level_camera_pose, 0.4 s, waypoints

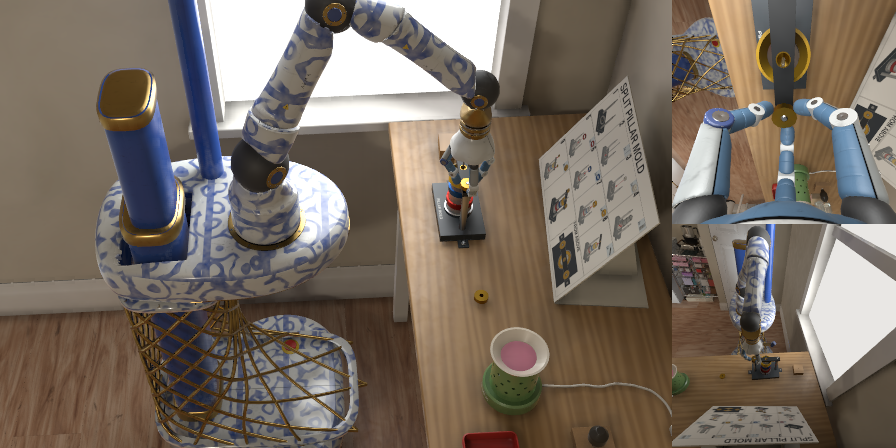R 246 1372 1308, 0 100 0, 88 0 -48, 28, tips 0 -22 146, 20 9 147, -16 14 146. Base. Camera 1537, -2 75 66, 100 2 0
R562843577500600500588500452028t500500500i500500500m500500500 B500500500

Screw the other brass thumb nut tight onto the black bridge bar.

R561838577502600500588498452047t500491501i508507500m489502500
